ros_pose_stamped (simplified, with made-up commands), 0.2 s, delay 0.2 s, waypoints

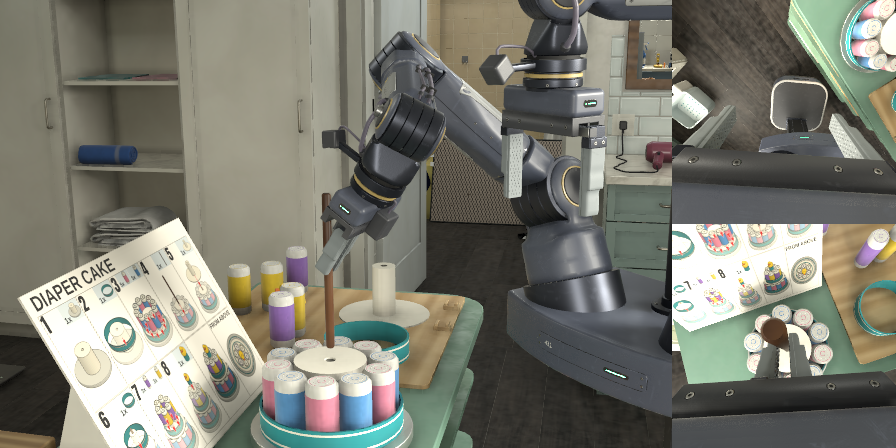R 542 -118 252, 27 -47 -84, -87 -49 0, 11. L 416 162 375, 0 0 -100, 0 -100 0, 110. Base. Camera 1102 884 576, -48 -85 -23, -87 50 -2
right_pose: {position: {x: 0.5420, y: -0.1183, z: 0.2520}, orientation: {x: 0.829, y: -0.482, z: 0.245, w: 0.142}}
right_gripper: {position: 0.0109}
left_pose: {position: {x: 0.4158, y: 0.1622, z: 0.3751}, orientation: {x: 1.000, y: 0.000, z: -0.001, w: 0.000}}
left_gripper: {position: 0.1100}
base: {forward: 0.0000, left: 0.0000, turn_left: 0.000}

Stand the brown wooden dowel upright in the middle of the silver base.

right_pose: {position: {x: 0.5411, y: -0.1192, z: 0.2421}, orientation: {x: 0.829, y: -0.482, z: 0.245, w: 0.142}}
right_gripper: {position: 0.0005}
left_pose: {position: {x: 0.4157, y: 0.1615, z: 0.3755}, orientation: {x: 1.000, y: 0.000, z: 0.000, w: 0.000}}
base: {forward: 0.0002, left: 0.0002, turn_left: 0.000}
